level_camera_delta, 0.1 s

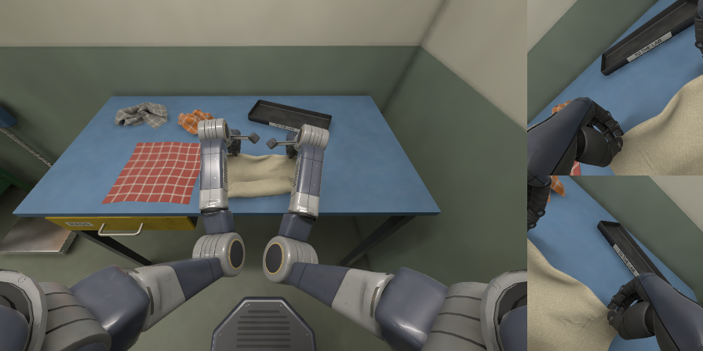R 101 549 518, 0 100 7, -8 -8 99, 0, tips 16 46 122, 21 59 125, 4 56 123, -13 54 122, -28 55 109. L -104 543 527, 0 100 5, -9 5 -99, 0, tips 15 -44 122, 21 -56 125, 4 -53 124, -12 -51 122, -28 -53 110. Base. Head 0 52. Camera 1463, 0 79 61, 100 0 0

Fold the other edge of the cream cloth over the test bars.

R500487488502500500500t501509496i500491497m500500500r500500500l500500500 L501487489503500499500t503487495i499511496m500501500r500499500l500500500 B500500500
